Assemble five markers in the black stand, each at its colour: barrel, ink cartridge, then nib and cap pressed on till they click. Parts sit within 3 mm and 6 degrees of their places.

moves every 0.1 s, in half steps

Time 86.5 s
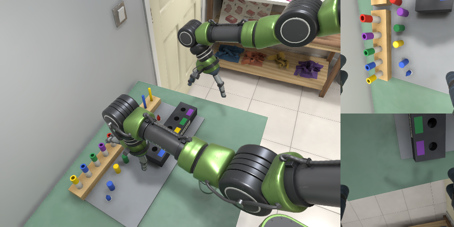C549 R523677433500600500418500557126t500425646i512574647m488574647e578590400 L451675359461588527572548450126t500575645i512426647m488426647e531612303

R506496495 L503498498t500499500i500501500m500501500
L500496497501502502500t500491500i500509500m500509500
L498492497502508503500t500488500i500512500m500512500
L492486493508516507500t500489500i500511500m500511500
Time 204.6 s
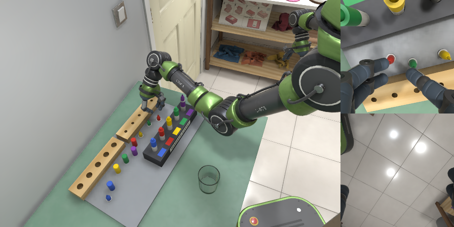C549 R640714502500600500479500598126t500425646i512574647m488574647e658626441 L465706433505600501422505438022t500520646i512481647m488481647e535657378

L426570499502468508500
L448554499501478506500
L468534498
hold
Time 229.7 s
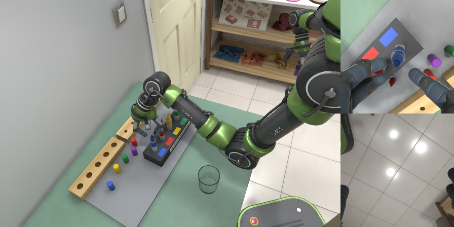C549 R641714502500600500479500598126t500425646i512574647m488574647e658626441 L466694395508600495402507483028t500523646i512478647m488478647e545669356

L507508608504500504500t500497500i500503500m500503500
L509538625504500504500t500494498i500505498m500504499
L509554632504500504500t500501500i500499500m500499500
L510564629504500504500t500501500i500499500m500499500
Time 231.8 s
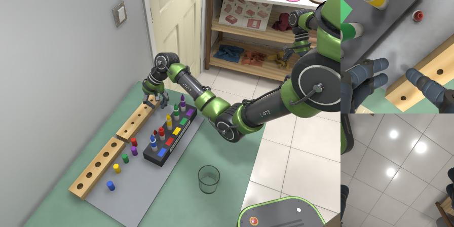C549 R640714502500600500479500598126t500425646i512574647m488574647e658626441 L470702436503600501402503483022t500520645i512480647m488481647e541662374

L553412427
L556434423
L555454426
L544476440
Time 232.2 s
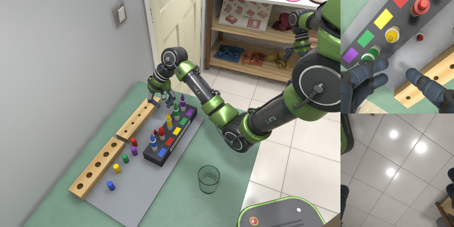C549 R641714502500600500479500598126t500425646i512574647m488574647e658626441 L478690425503600501402503483022t500520645i512480647m488481647e547666367

L531492455
L518500473
L509500487
hold
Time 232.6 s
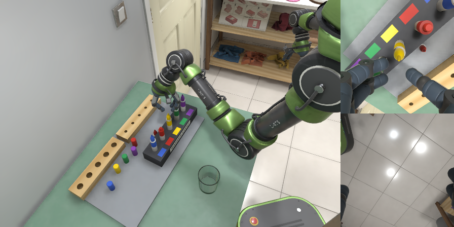C549 R641714502500600500479500598126t500425646i512574647m488574647e658626441 L482689420503600501402503483022t500520645i512480647m488481647e550668363

hold
hold
L500494500500496500500
L498490501500492500500
L492490502498482501500
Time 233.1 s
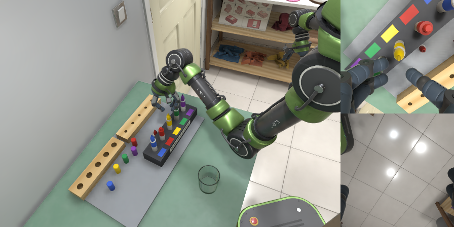C549 R641714502500600500479500598126t500425646i512574647m488574647e658626441 L482688420503600501402503480022t500520645i512480647m488481647e549668363

L486492503497470499500
L478498504497460499500
L472504507496454497500
L465514506496452497500
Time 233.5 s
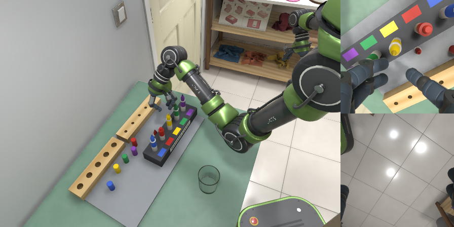C549 R641714502500600500479500598126t500425646i512574647m488574647e658626441 L478689421504600500409504459022t500520645i512480647m488481647e546666367

L461522506496450497500
L457536503496450497500
L455548500496450500500
L457564494496450500500
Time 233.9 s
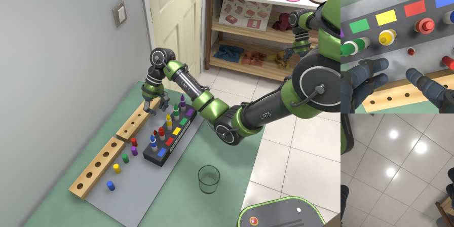C549 R640714502500600500479500598126t500425646i512574647m488574647e658626441 L471695422506600499424504436022t500520645i512480647m488481647e539662372

L459576489497450499500
L464586482497452499500
L471590478497458499500
L479578481497470499500
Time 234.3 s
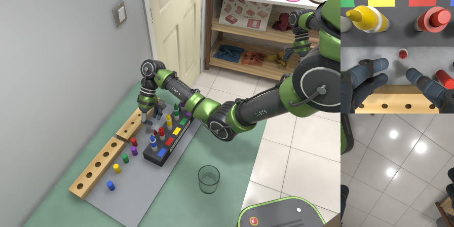C549 R640714502500600500479500598126t500425646i512574647m488574647e658626441 L465709419507600499443503418022t500520645i512480647m488481647e534659374

L488560484
L495534489
hold
hold
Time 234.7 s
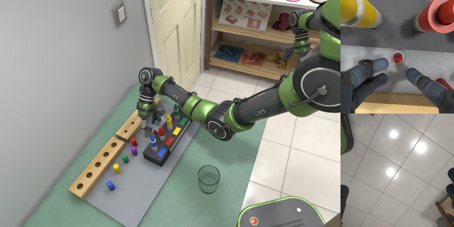C549 R640714502500600500479500598126t500425646i512574647m488574647e658626441 L464715418508600499447503415022t500520645i512480647m488481647e532658374

hold
hold
L502518499
L503538501
L503552501
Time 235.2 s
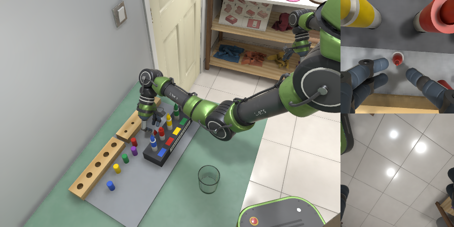C549 R640714502500600500479500598126t500425646i512574647m488574647e658626441 L464718418508600498447503415022t500520645i512480647m488481647e532658374

L503554501
L504546500
L504536498t500496500i500504500m500505500
L504522498t500495500i500505500m500506500
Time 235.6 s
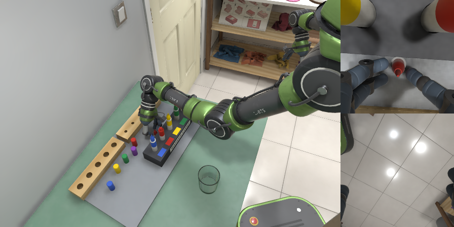C549 R640714502500600500479500598126t500425646i512574647m488574647e658626441 L464726418508600498447503416021t500519645i512481647m488482647e532657375

L504512498i500505500m500506500
Lt500495500i500505500m500506500
L502502499t500495500i500505500m500506500
Lt500501500i500501500m500506500
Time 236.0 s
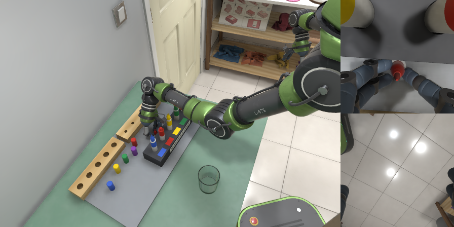C549 R641714502500600500479500598126t500425646i512574647m488574647e658626441 L464727418507600499447503416011t500514646i512485647m488487647e532657375

L501500497t500501500m500507499
L500490496m500507499
L500476496t500498499i500502499m500503499
L502450495500502500500t500495498i500505498m500502498
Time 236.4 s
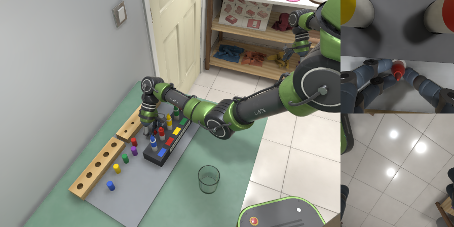C549 R640714502500600500479500598126t500425646i512574647m488574647e658626441 L464727418507600499447503416009t500516646i512485647m488493647e532657375

L505426493502506499500t500491497i500507498m500504498
L512402488502516499500t500490496i500509497m500505497
L515386481504526498500t500492497
L522382469504534496500i500511496
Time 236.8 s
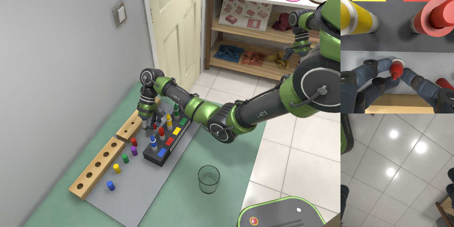C549 R640714502500600500479500598126t500425646i512574647m488574647e658626441 L465713417508600499441504420004t500512644i512485647m488497644e535660372

L527384460504538496500m500501500
L531400454504542496500t500494498
L534418452504544496500
L531446455505540497500
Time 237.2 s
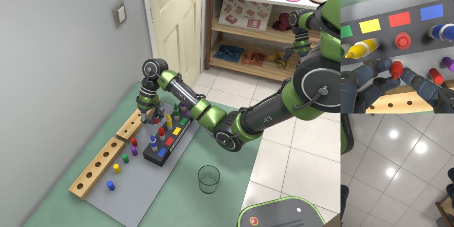C549 R640714502500600500479500598126t500425646i512574647m488574647e658626441 L469696410510600500424508435003t500512644i512485647m488498644e539664367

L528470462505536497500
L521490470504526498500
L514500479501518497500
L509504487
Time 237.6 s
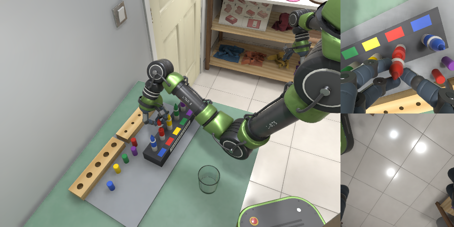C549 R641714502500600500479500598126t500425646i512574647m488574647e658626441 L472693405511599501415510449003t500512645i512485647m488498644e543667362

hold
L503500496500502500500
hold
hold
hold
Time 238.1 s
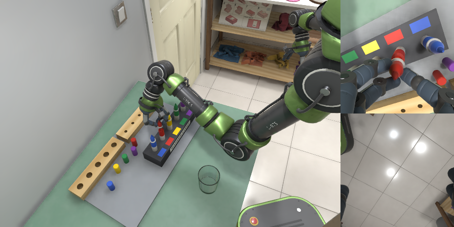C549 R640714502500600500479500598126t500425646i512574647m488574647e658626441 L473694404512599500414510451003t500512645i512485647m488498644e544667361

L504504500496500500500
L504508500491500500500
L504512503487500502500
L504512503487500502500
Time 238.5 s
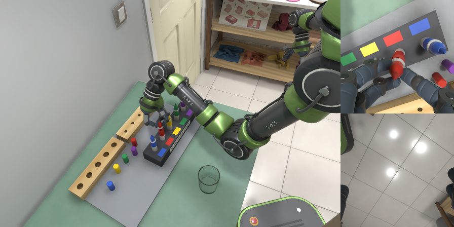C549 R640714502500600500479500598126t500425646i512574647m488574647e658626441 L473695405512599495414508450003t500512645i512485647m488498644e544667362

L503512501
L502510499
L502510499
L502508499
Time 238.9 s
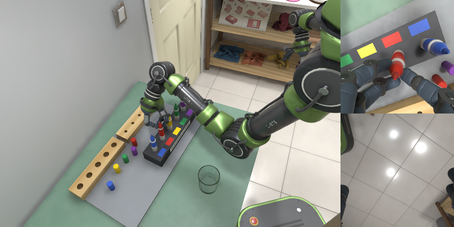C549 R640714502500600500479500598126t500425646i512574647m488574647e658626441 L473697405511599493414506450003t500512645i512485647m488498644e544667363

L504506498
hold
hold
hold
L501508497
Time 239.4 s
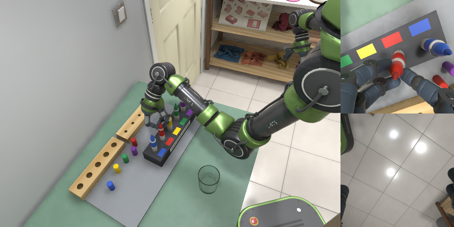C549 R640714502500600500479500598126t500425646i512574647m488574647e658626441 L473698405511599493414506450003t500512645i512485647m488498644e544667363

L501520497t500489496i500516493m500504498
L503528496t500483492i500521490m500509495
L504532498i500522490m500509495
L505532497t500483492i500523490
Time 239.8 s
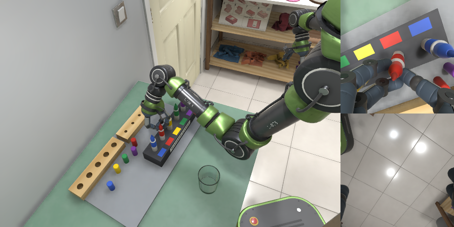C549 R641714502500600500479500598126t500425646i512574647m488574647e658626441 L473701405511599493414506450000t500510644i512485647m488502642e545667362

L505538497t500485493i500522491
L504538496t500482491i500520493
hold
hold
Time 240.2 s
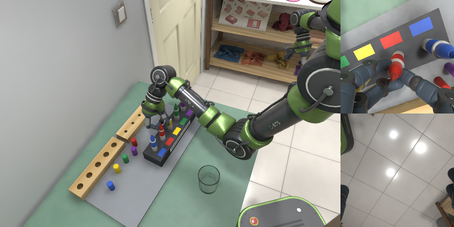C549 R641713501500600500479500598126t500425646i512574647m488574647e658626441 L473701405511599493414506450000t500509643i512485646m488502641e544667362

hold
L503518496t500492496i500511497m500503499
L501504497t500501500i500501500m500501500
L501500497t500502500i500499500m500498500
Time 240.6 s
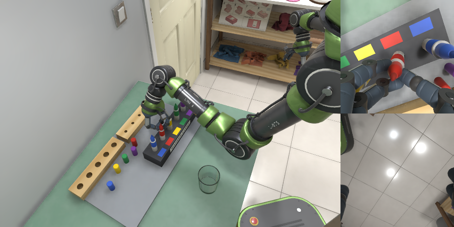C549 R641714501500600500479500598126t500425646i512574647m488574647e658626441 L473701405512599493414506450000t500510643i512485646m488502642e544667362

L501498497t500502500i500497500m500497500
L503494496t500503500i500497500m500495500
L504488496t500509501i500492500m500487502
L504476496t500513503i500491501m500482504
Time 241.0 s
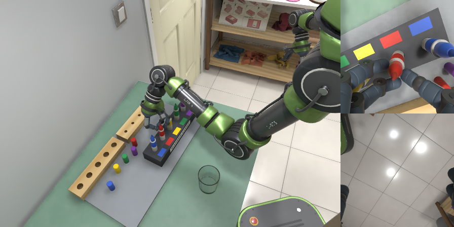C549 R640714502500600500479500598126t500425646i512574647m488574647e658626441 L473701405511599493414506450008t500514643i512480646m488497642e544667362

L501460497t500509502i500495501m500483504
L496438497501504502500i500501501m500488503
L486426494503508501500t500502501i500502500m500492502
L459444480504518504500m500495501
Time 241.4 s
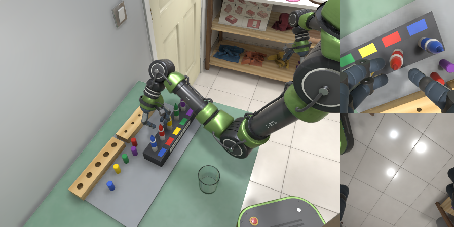C549 R640714502500600500479500598126t500425646i512574647m488574647e658626441 L472693405511599493413506451028t500523645i512476647m488480646e543666363

L430480468508528507500
L411524459507532510500
L404556459510532511500m500499500
L406580459507528510500
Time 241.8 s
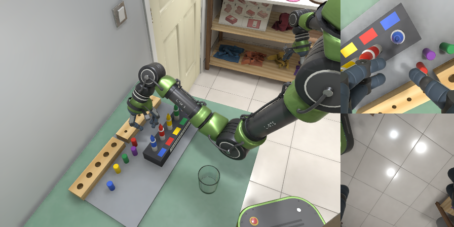C549 R640714502500600500479500598126t500425646i512574647m488574647e658626441 L459693399506600496406504466030t500524646i512477647m488477647e539666361

L414594462507526510500
L428596467506524508500
L442590473506520508500
L461572479505514506500
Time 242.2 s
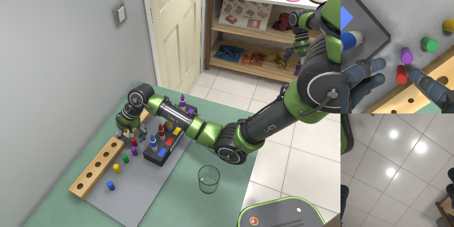C549 R640714502500600500479500598126t500425646i512574647m488574647e658626441 L446708394502600498402502479030t500524646i512477647m488477647e537666357

L476554487
L489532492
hold
hold
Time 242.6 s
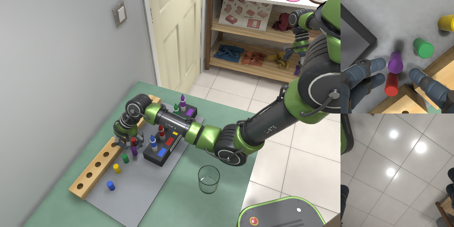C549 R640714502500600500479500598126t500425646i512574647m488574647e658626441 L443715393500600500402500483030t500524646i512477647m488477647e537666356

hold
hold
L502510499
L500522500
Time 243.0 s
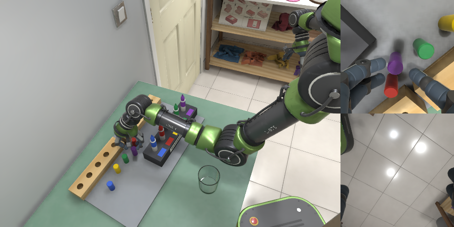C549 R640714502500600500479500598126t500425646i512574647m488574647e658626441 L443716393500600500402500483030t500524646i512477647m488477647e537666356

L500528500
L502526499t500495500i500504500m500504500
L502520499t500494500i500505500m500505500
Lt500494500
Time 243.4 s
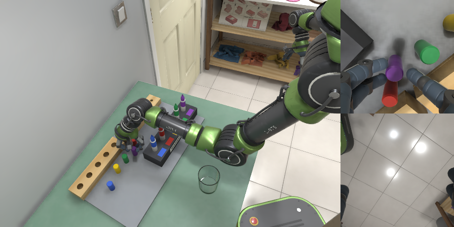C549 R640714502500600500479500598126t500425646i512574647m488574647e658626441 L443721393500600500402500483023t500520646i512480647m488480647e537666356

Lt500494500i500505500m500505500
L504496498t500494500i500505500m500505500
L504484498t500494500i500505500m500505500
L504468500t500498499i500501500m500501500
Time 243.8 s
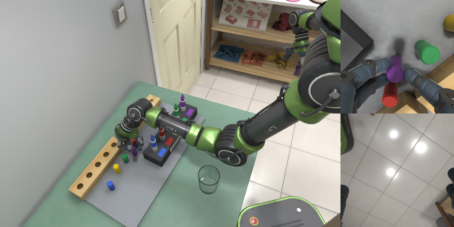C549 R640714502500600500479500598126t500425646i512574647m488574647e658626441 L443720393500600500402500483016t500516647i512483647m488483647e537666356

L510442506t500495497i500504498m500503498
L521420514t500491495i500506497m500506497
L537404531t500490496i500507497m500507497
L554398545t500491497
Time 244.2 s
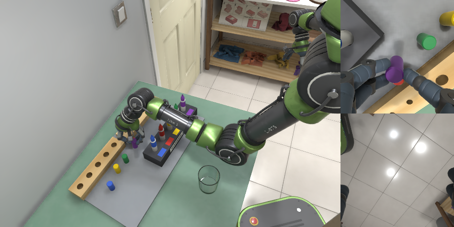C549 R640714502500600500479500598126t500425646i512574647m488574647e658626441 L446708396500600500402500483014t500514645i512483646m488484646e538666357

L570400559501500497500i500508498m500507498
L578406568
L587416575t500492497
L590424578
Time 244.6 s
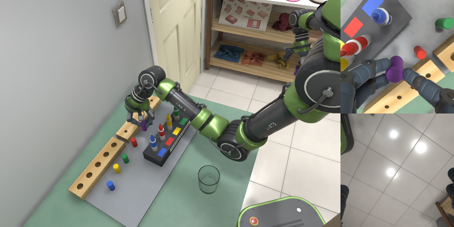C549 R640714502500600500479500598126t500425646i512574647m488574647e658626441 L458693407500600500402500483014t500515645i512483647m488484646e541666361

L595432583
L595438584501500497500
L599446587
L602454588
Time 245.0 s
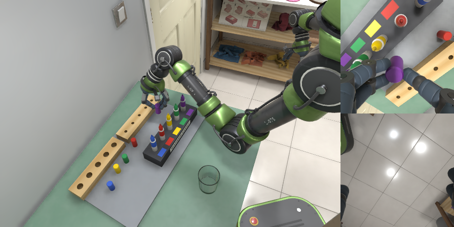C549 R640714502500600500479500598126t500425646i512574647m488574647e658626441 L474684421501600500402501483014t500515645i512483647m488484646e544666366

L603462590501500497500
L603470590
L595482584
L586496575
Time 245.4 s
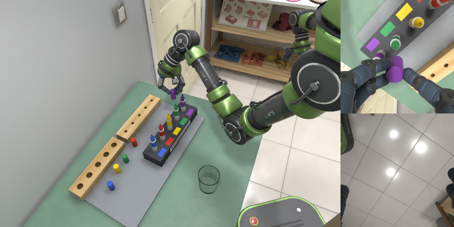C549 R641714502500600500479500598126t500425646i512574647m488574647e658626441 L489679436502600501402502483014t500515645i512483647m488484646e547664374

L567506558501500497500
L548512539
L529510522
hold
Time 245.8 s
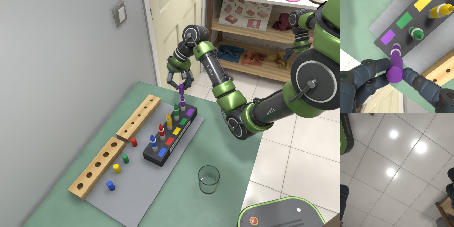C549 R641714502500600500479500598126t500425646i512574647m488574647e658626441 L497681443503600501402503483014t500515645i512483647m488484646e550663377

hold
hold
hold
L500506500498500496500
L500516500496500496500
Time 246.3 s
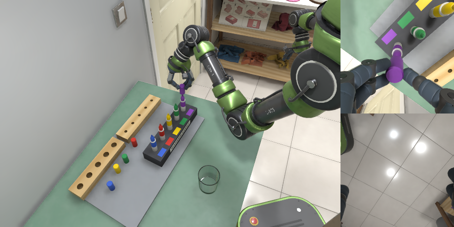C549 R641714502500600500479500598126t500425646i512574647m488574647e658626441 L497682443503600501402503483014t500515645i512483647m488484646e550663377

L500530500496500496500
L500542500t500495498i500506497m500505498
L501546497t500498499i500502499m500502499
L501546497t500501500i500499500m500499500
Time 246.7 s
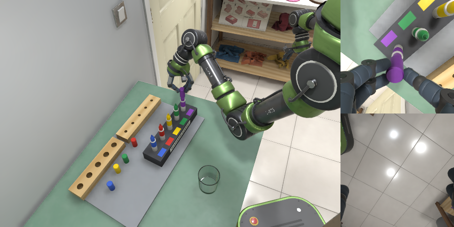C549 R641714502500600500479500598126t500425646i512574647m488574647e658626441 L497688443505600498402505483015t500515645i512483646m488484646e550664377

L501534497t500502500i500497500m500498500
L501520497t500503500i500496500m500496500
Lt500504500i500496500m500496500
L502496499t500504500
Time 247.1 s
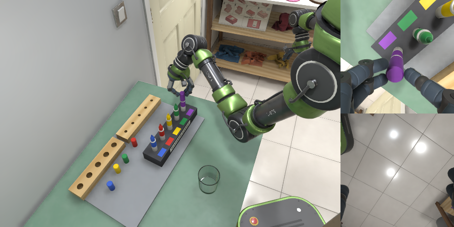C549 R641714502500600500479500598126t500425646i512574647m488574647e658626441 L497692443505600498402505483021t500518645i512480647m488480646e551664375

L502482499503500505500t500503500i500499500m500499500
L504470498504500512500t500502500
L508468498
L515474499t500496500i500504500m500504500
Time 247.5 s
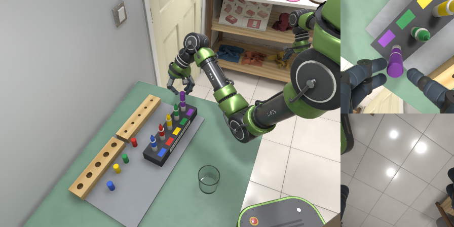C549 R640714502500600500479500598126t500425646i512574647m488574647e658626441 L497689443501600500402501483026t500522645i512478647m488479646e552665375

L522484500i500505500m500505500
L527494500t500495500i500505500
L522504500t500495500i500505500m500505500
L513512500t500495500i500505500m500505500
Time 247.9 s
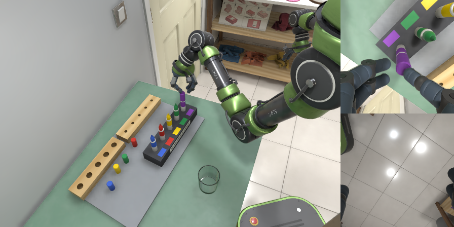C549 R641714502500600500479500598126t500425646i512574647m488574647e658626441 L501687443500600500402500483015t500516645i512484647m488484646e553665375

L501522497t500495500i500505500m500505500
L491530495t500496500i500505500m500505500
L485538492500500500500t500497501i500505500m500505500
L485542492t500499502i500505500m500505500
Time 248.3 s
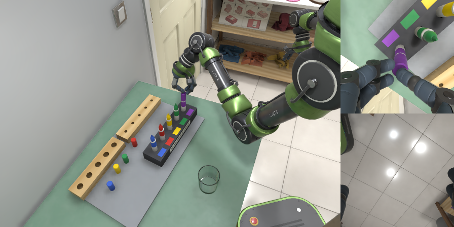C549 R641713501500600500479500598126t500425646i512574647m488574647e658626441 L500689443499600501402499482000t500506642i512489647m488489647e553665374

L489542492i500505500m500505500
Lt500503504i500501499m500502499
hold
Lt500504504
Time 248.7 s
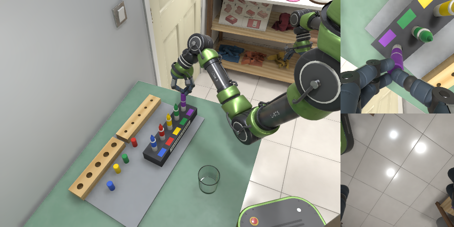C549 R641713501500600500479500598126t500425646i512574647m488574647e658625441 L498690443499600501402499483000t500501641i512487648m488486648e553665374

L500538496t500507504i500506498m500507498
Lt500505503i500509497m500510497
L502526495t500507503i500507497m500508497
L500504496t500513505i500500499m500500499
